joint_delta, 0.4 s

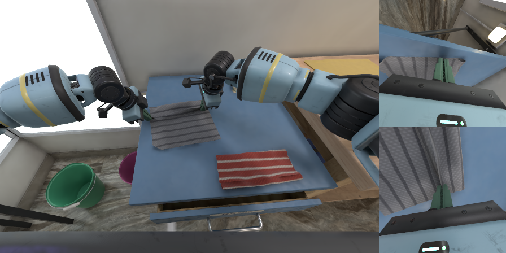R joints 116 17 -94 72 -100 70 -45, 643 -56 144, 23 14 -96, 95 20 25, 2. L joints 111 43 -89 100 75 -64 -21, 586 162 148, 29 -25 -92, 95 21 24, 1. Torso joints 357. Base. Head 0 52. Camera 206 0 572, 62 0 -79, 0 -100 0

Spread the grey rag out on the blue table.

R507455517398567565430502 L509478521432598456440499 B500500500
